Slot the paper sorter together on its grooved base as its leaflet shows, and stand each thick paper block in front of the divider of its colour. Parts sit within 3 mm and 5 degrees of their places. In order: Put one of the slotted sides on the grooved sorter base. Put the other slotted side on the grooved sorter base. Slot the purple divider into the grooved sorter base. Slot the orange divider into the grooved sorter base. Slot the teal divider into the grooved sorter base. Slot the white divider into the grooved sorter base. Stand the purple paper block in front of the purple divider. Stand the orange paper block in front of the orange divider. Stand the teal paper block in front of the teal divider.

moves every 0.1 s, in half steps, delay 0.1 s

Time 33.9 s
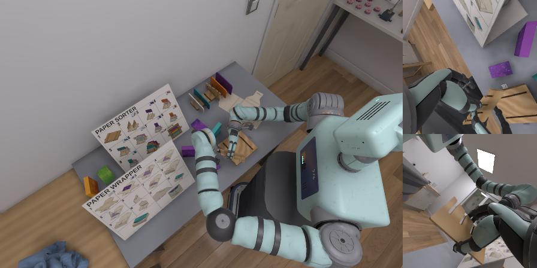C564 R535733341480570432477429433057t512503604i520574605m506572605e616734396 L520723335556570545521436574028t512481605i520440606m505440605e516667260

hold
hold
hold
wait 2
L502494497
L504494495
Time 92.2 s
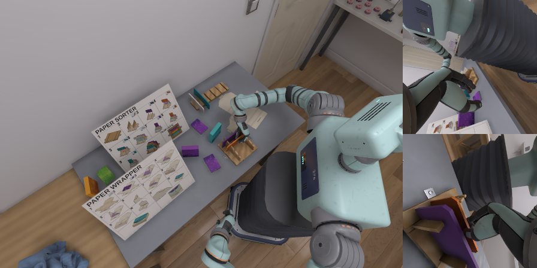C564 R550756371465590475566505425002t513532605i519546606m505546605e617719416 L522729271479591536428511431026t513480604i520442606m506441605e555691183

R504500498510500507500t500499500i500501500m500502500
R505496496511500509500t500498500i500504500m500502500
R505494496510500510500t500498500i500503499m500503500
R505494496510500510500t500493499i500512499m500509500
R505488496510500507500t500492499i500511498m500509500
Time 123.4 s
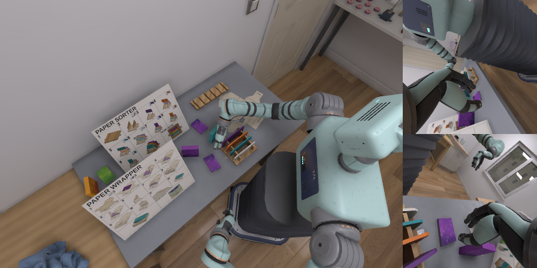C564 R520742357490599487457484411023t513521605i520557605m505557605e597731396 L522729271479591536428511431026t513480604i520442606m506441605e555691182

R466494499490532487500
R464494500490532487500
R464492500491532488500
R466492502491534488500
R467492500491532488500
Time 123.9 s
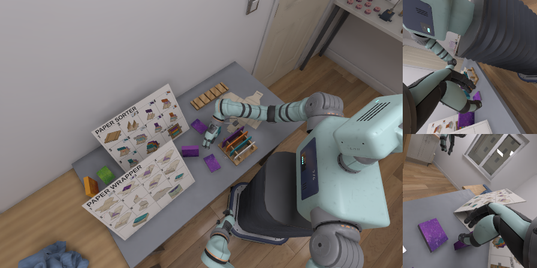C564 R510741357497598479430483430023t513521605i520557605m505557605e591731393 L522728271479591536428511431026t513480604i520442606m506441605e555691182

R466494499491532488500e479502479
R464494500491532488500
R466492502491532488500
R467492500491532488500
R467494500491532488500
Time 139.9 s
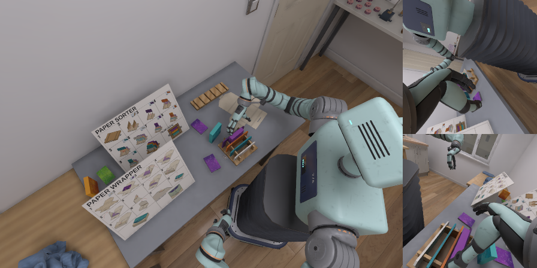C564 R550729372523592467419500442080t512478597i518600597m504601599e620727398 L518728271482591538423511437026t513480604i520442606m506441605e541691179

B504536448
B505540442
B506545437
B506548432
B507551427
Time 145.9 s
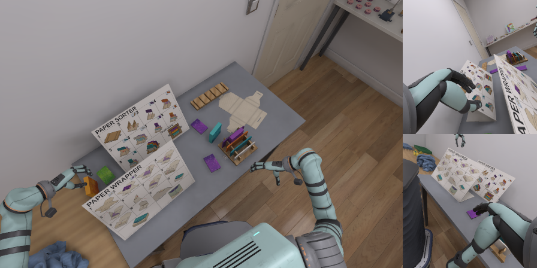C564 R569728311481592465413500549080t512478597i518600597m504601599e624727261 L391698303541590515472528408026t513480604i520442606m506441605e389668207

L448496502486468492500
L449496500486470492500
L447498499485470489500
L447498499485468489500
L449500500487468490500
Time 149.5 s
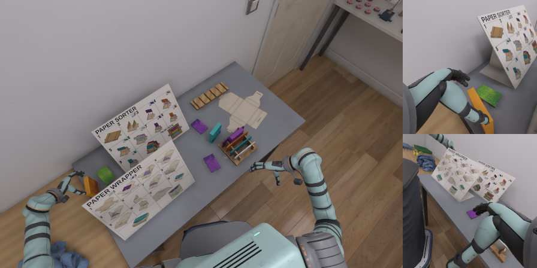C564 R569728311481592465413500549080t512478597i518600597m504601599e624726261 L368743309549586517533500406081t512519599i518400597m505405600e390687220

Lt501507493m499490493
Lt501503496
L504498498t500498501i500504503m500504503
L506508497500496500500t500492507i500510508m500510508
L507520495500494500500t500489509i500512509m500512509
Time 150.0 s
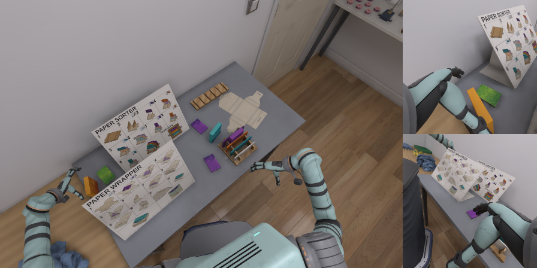C564 R569728311481592465413500549080t512478597i518600597m504601599e624726261 L368744309549586517534500406081t513530590i518392592m503392593e390687220

L506526497500496500500t500490507i500512508m500512508
L504528498i500506504m500505503
L504522498t500496502i500504502m500504502
L503514499t500497502i500501500m500500501
L501508498t500499501i500507503m500504502
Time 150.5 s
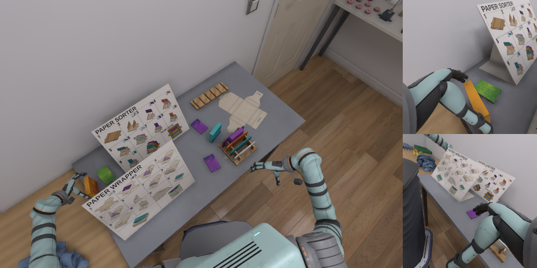C564 R569728311481592465413500549080t512478597i518600597m504601599e624726261 L369751309548586518536500407081t513518599i518405601m503404602e392692221

L501502498t500505497i500501501m500501501
Lt500499500
Lt500489504i500505502m500504501
Lt500499500i500499499m500500499
Lt500498501i500501500m500501500
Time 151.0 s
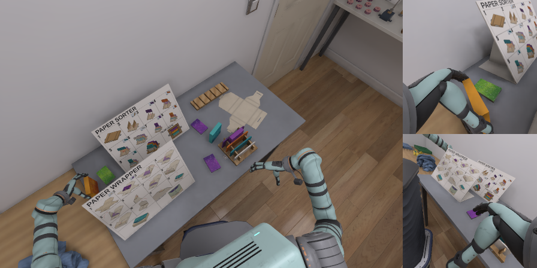C564 R569728311481592465413500549080t512478597i518600597m504601599e624726261 L369752309548586518536500407081t513513601i518409603m503407603e392692221

Lt497500500i500507502m500507502
L502496497t496490504i500515504m500517503
Lt498488503i500514503m500515502
Lt500487503i500513502m500511501
Lt501485502i500515501m500516499
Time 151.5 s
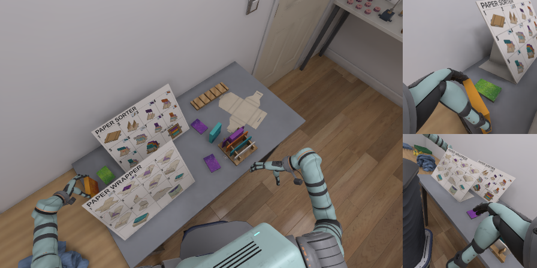C564 R569728311481592465413500549080t512478597i518600597m504601599e624726260 L369752309548586518536500407081t510513602i518416605m503416605e392692221

Lt502481503i499518502m500519499
Lt503479503i499519501
Lt504477503
Lt504474503
Lt504472503
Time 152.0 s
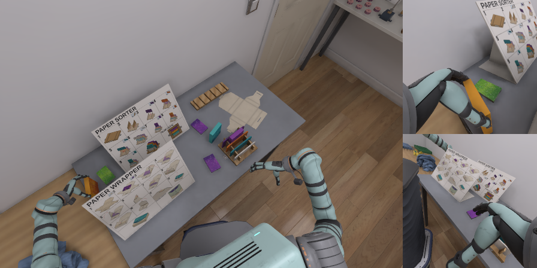C564 R569728312481592465413500549080t512478597i518600597m504601599e624726261 L369752309548586519536500407080t514510603i518418605m503418605e392692221

hold
hold
hold
hold
L501498498
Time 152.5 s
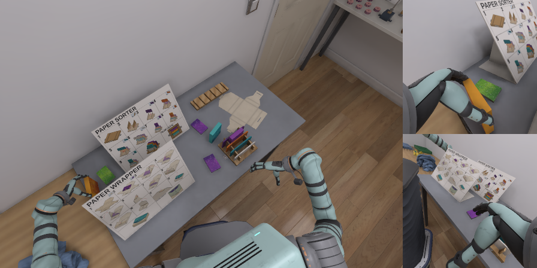C564 R569728311481592465413500549080t512478597i518600597m504601599e624726261 L369752309548586519536500407081t519510603i518416604m503417605e392692221

hold
hold
L502482501
L502462501
L503432499e489466484
L507406500
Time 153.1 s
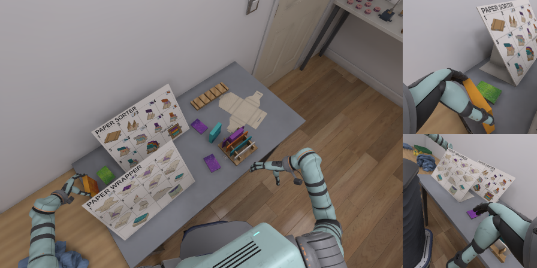C564 R569728312481592465413501549080t512478597i518600597m504601599e624726261 L368745309548586519536500407081t519510603i517416604m503417605e390688219

L514392499500504500500
L521388500501508498500
L523388500501508498500
L523390500500508500500
L522390501500508500500
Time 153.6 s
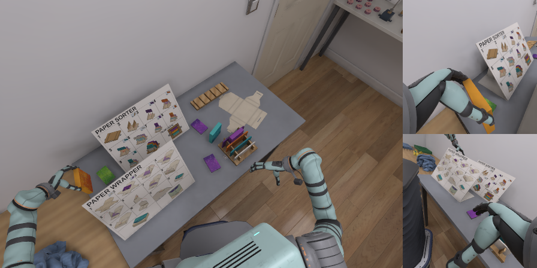C564 R569728311481592465413500549080t512478597i518600597m504601599e624726261 L373716309549586516531500405081t519510603i517416604m503417605e388668214

L521390500501508498500
L523390500501510498500e506446497
L526390499500510500500
L539396500500514500500
L555406502500520500500
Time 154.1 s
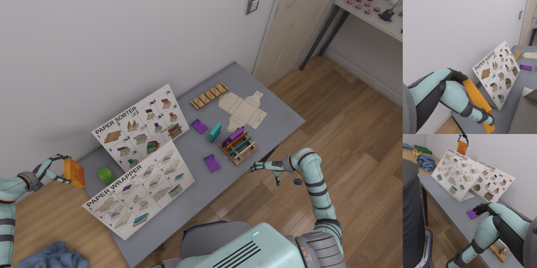C564 R569728311481592465413500549080t512478597i518600597m504601599e624727261 L380687310550586511522500402081t519510603i517416604m503417605e390651214

L575428502501528498500
L593448504501534498500e505476512
L597468504501536498500e496504514
L599484505500538500500
L601492506500538500500
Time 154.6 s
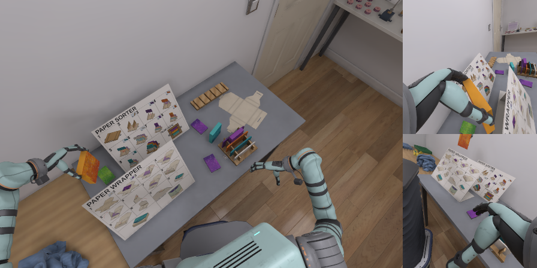C564 R569728311481592465413500549080t512478597i518600597m504601599e624726261 L404675310551586495491500400081t519510603i517416604m503417605e390648218

L601492506501538498500
L601492506501538498500
L603494507501538498500
L604498505501538498500
L604504505500538500500
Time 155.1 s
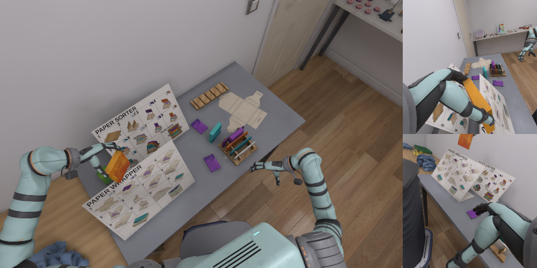C564 R569728311481592465413500549080t512478597i518600597m504601599e624726261 L431674310546586477456500410081t519510603i517416604m503417605e388659231

L604516505500538500500
L601530506501538498500
L596544506501536498500
L593556504501534498500
L589564503501532498500
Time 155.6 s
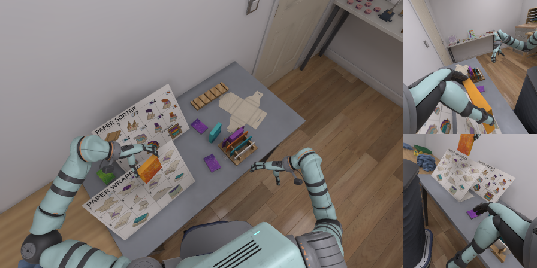C564 R569728312481592465413500549080t512478597i518600597m504601599e624726261 L458685311536586462428500431081t519510603i517416604m503417605e392670251

L584568503501530498500
L584570503500528500500
L584570503500530500500
L580568503501530498500
L575562502503526499500
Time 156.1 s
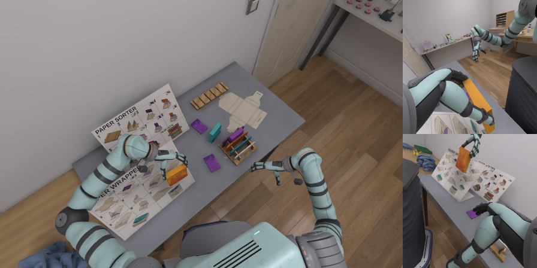C564 R569728312481592465413500549080t512478597i518600597m504601599e624726261 L480705311524585453411500455081t519510603i517416604m503416605e403682268

L562550501502522501500
L545536499500516500500
L529522498500510500500
L517512498503506499500
L510506499503504499500
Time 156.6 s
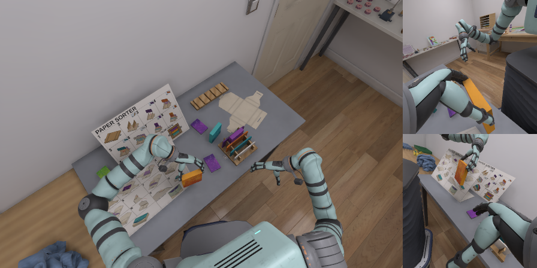C564 R569728312481592465413500549080t512478597i518600597m504601599e624726261 L492715311517586451405500468081t519510603i517416604m503417605e412688275

L505504499
hold
hold
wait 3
L498496496
hold
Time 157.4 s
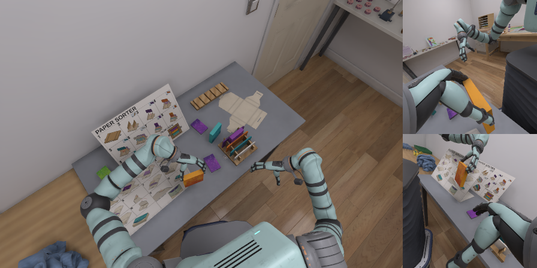C564 R569728312481592465413500549080t512478597i518600597m504601599e624726261 L493716312516586451405500469081t519510603i517416604m503417605e412688276

hold
hold
B501498501
B503492504
B505484508
B508476512
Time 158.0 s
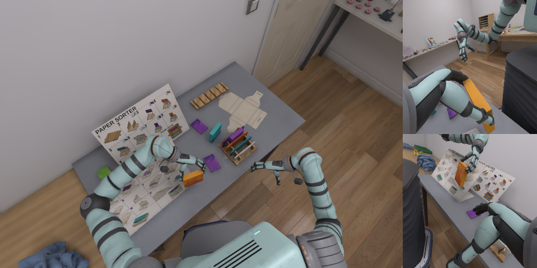C564 R570728313481592465413501549080t512478597i518600597m504601599e627726264 L493716312517586452405501468081t519510603i517416604m503417605e415688276

B512469516
B515461520
B517455524
B519449527
B521445529
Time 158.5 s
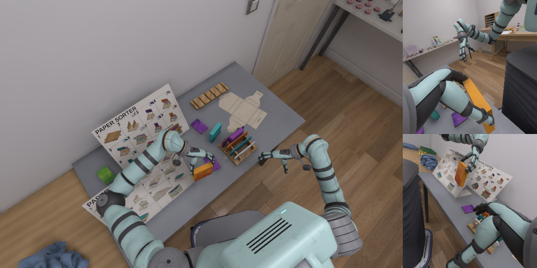C564 R582728328484592464409500542080t512478597i518600597m504601599e644726285 L506716321520586453408500461081t519510603i517416604m503417605e432688280

B523441531
B524439532
B524437533
B525436533
B525436533
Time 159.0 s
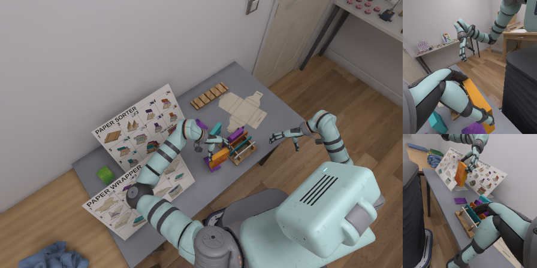C564 R600728354488592462405500530080t512478597i518600597m504601599e666726319 L525716338526586456413500450081t519510603i517416604m503417605e456688288

B524438533
B523441531
B521444529
B519449527
B517455524
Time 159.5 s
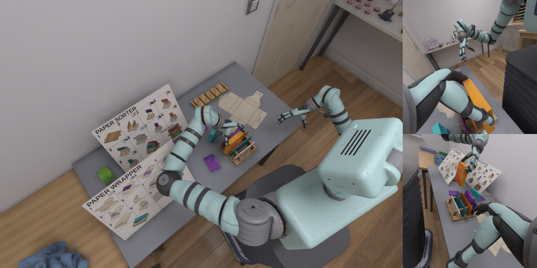C564 R614729381493592461402500519080t512478597i518600597m504601599e683726353 L541716357531586459420500440081t519510603i517416604m503417605e478688297

B515461520
B512468516
B509476513
B506484509
B503491504
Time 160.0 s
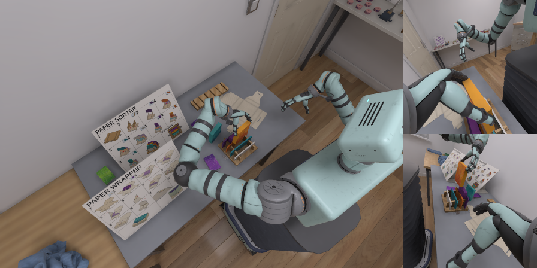C564 R620729397495592460401500512080t512478597i518600597m504601599e690726372 L549716368534586461424500435081t519510603i517416604m503417605e488688303

hold
hold
hold
hold
hold
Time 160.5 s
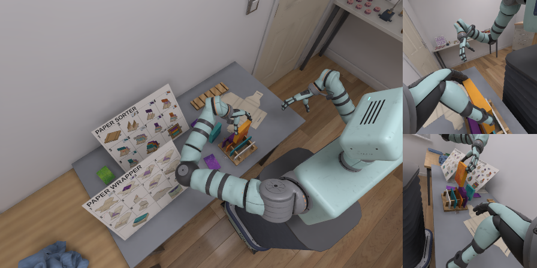C564 R620728397496592460401500512080t512478597i518600597m504601599e691726372 L549716368534586461424501435081t519510603i517416604m503417605e489688304

L508506501501506502500
L514514499503512500500
L516516498503514500500
L516518498503512500500
L509524498503508500500
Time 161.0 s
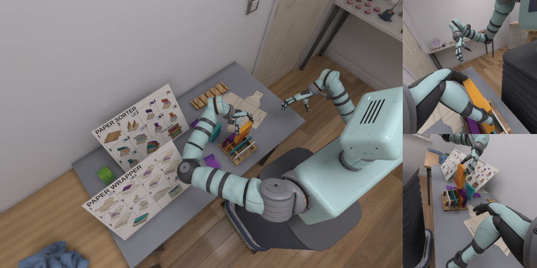C564 R620728398496592460401500512080t512478597i518600597m504601599e691726372 L552719368530586460419501441081t519510603i517416604m503417605e491690307

L503532498
L500536497
L499534498
L499526498
L499518498
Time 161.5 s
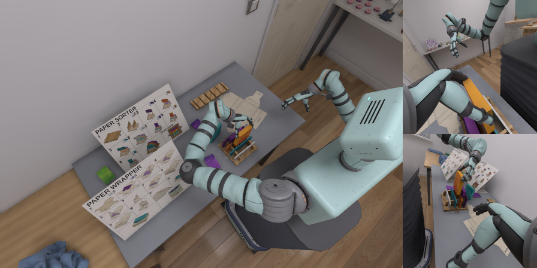C564 R620728398496592460401500512080t512478597i518600597m504601599e691726372 L552729368529587460418501443081t519510603i517416604m503417605e493694307

L498510501
L495506504
L495508504
L500514500
L500528497
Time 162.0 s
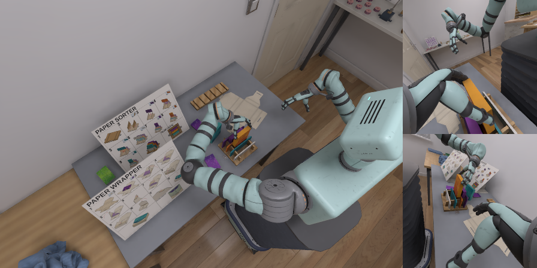C564 R620728398496592460401500512080t512478597i518600597m504601599e691726372 L552733369529587460418501443081t519510603i517416604m503417605e493695307

L501540494
L502544496
L500544497
L500532497
L502520496
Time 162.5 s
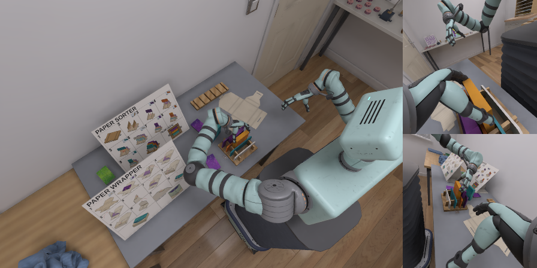C564 R620728398496592460401500512080t512478597i518600597m504601599e691727372 L552745369529587460418501443081t519510603i517416604m503417605e496700307

L502512496
L500508497
hold
hold
L500500500t497493502i500515502m500514500
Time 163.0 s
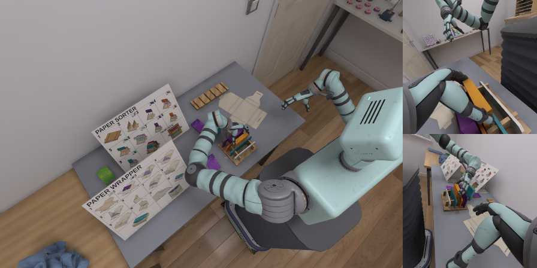C564 R620728398496592460401500512080t512478597i518600597m504601599e691726372 L552748369529587460418502443081t519511603i517416604m503417605e496701306

Lt499498500i500505501m500505500
Lt500500501i500499500m500499500
L500498497t500499501i500498500m500498500
L500496497t500500501i500498500m500498500
Lt500499500i500498500m500497500
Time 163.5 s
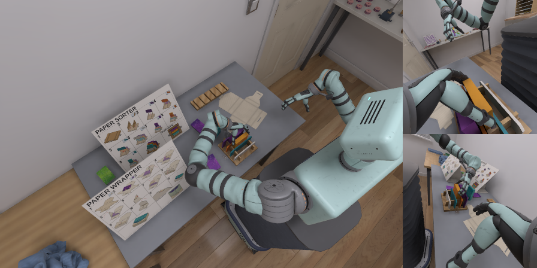C564 R620728398496592460401500512080t512478597i518600597m504601599e691727372 L552748369529587460418502443081t520515602i518413604m503415605e496701307

L500494497t499502499i500496499m500494499
L500488497t496507496i500489495m500489496
L502472499t498511493i500487493m500486493
L496458501500498500500t495506496m500490495
L472454509501490502500t496502498i500496497m500495497
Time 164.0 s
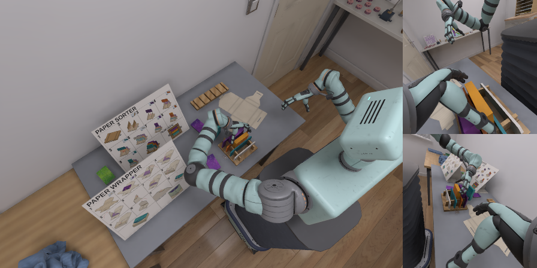C564 R620728398496592460401500512080t512478597i518600597m504601599e691726372 L552743369529587460418501443081t517523597i518400598m503401600e495699307

L443456520504482505500t496499500
L415474534505474506500t498499500
L398496541506470508500
L400508540506470508500
L415512534506472508500
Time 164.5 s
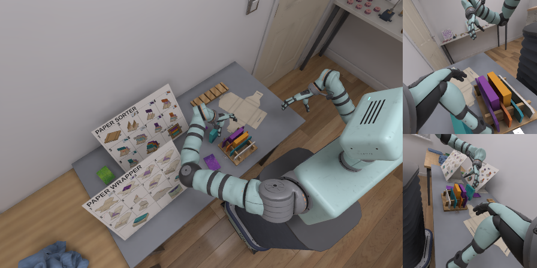C564 R620728398496592460401500512080t512478597i518600597m504601599e691727372 L529738380533590471434500425081t513522597i518400597m503399599e491694304

L444520522505482506500
L470528510504490505500
L488526504
L496518501
L499510498
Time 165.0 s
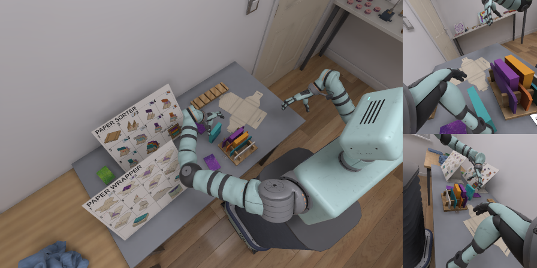C564 R620728398496592460401500512080t512478597i518600597m504601599e691726372 L521745384533592477442500419081t513522597i518400597m503399599e492695304

L500506497
hold
L502498499
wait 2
L502510496t500498501i500502501m501503502
L502524496t500495503i500504503m501506503
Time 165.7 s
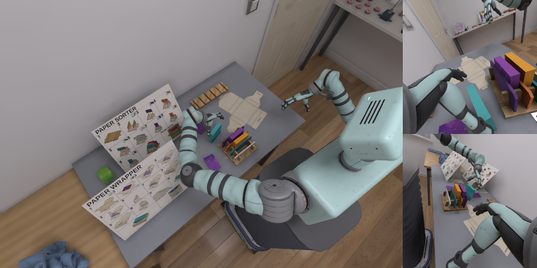C564 R620728398496592460401500512080t512478597i518600597m504601599e691726372 L521746384532592477441500419081t513522597i518400597m503399599e493696305

L502524499499500498500
L502516499i500504503
L500510497t500498501i500503502
L500506497
Lt500499500i500503501
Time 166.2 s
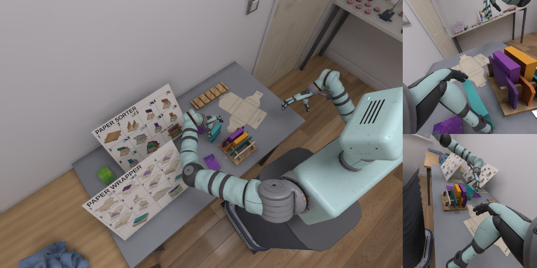C564 R620728398496592460401500512080t512478597i518600597m504601599e691726372 L521752384533591476441500419081t513516600i518405601m504405602e494699305

Lt500489503i500510503m500505501
Lt500499500i500501500m499500500
Lt500492503i500505502m500503501
Lt496503500i500508502m500507503
Lt497496502i500514503m500516503
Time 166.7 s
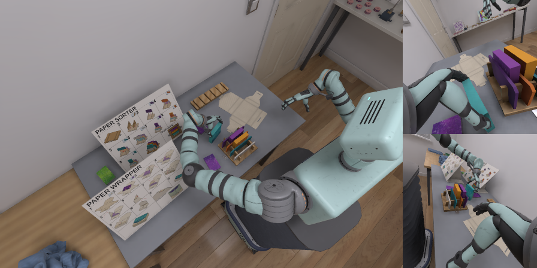C564 R620728398496592460401500512080t512478597i518600597m504601599e691726372 L521752384533591476441500419081t512511602i518411603m503408603e494699305

Lt499490502i500513502
Lt501487502i500516501m500510500
Lt502482503i499519501m500515499
Lt503478502m500519499
Lt504475501m500519499
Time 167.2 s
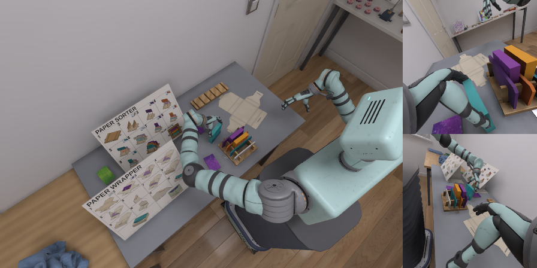C564 R620728398496592460401500512080t512478597i518600597m504601599e691726372 L521752384533591476441500419081t512510603i518416604m504416605e494699305

Lt504472501
Lt503468499
hold
hold
L502482499500500503500
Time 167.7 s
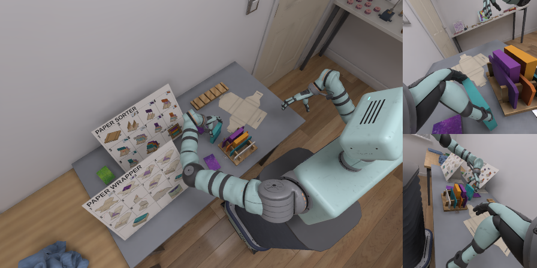C564 R620728398496592460401500512080t512478597i518600597m504601599e691726372 L521752384533591476441500419079t520505604i517412603m503413605e494699305

L502464499
L500438497
L500414497
L502400499e483462498
L503396498
